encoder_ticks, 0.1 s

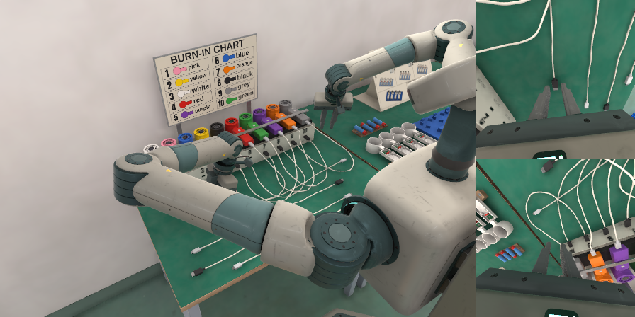R joints 116 40 -119 114 -97 77 -70, 624 -260 957, 30 -21 -93, 59 80 1, 25. L joints 98 40 -113 112 -97 88 -18, 557 280 837, 0 29 -96, -100 0 0, 29. Torso joints 645. Base. Camera -161 535 1657, 70 -35 -62, -49 -87 -5
3369,2499,693,3349,939,2927,1247,25,3160,2506,767,3317,948,3045,1838,29,645,0,0,2048

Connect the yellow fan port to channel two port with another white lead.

3373,2494,685,3378,975,2966,1410,25,3160,2506,767,3317,948,3045,1838,29,645,0,0,2048
